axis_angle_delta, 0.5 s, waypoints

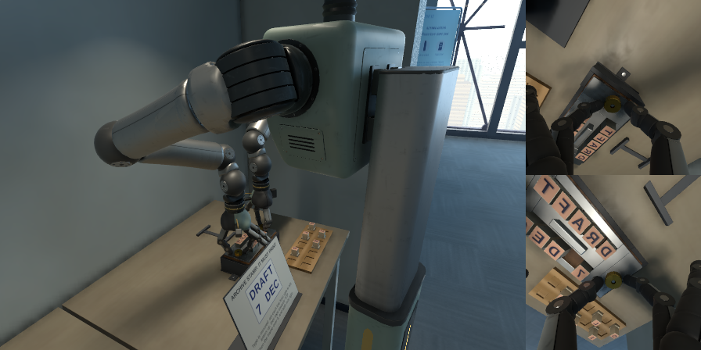R 354 -102 863, 0 -1 -100, 91 -43 0, 28, tips 0 -24 145, 23 103 129, 0 22 146, -23 103 129. L 322 62 863, 0 0 -100, 70 71 0, 29, tips 0 24 145, 23 -103 129, 0 -22 146, -23 -102 129. Base. Camera -237 598 1423, 59 -71 -37, -77 -63 -3

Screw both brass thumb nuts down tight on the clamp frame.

right position: 0.0 0.0 0.0; rotation: 0.00 0.01 -1.00 13.6; gripper: 0.8; thumb: 0.0 0.6 0.0; index: 0.0 -0.1 0.1; middle: 0.0 -0.9 -0.2; ring: 0.0 -0.2 0.1
left position: -0.1 0.0 0.0; rotation: 0.00 0.01 -1.00 14.3; gripper: 0.8; thumb: 0.0 -0.6 0.0; index: 0.0 0.2 0.2; middle: 0.0 0.8 -0.1; ring: 0.0 0.1 0.1
base: 0.0 0.0 0.0
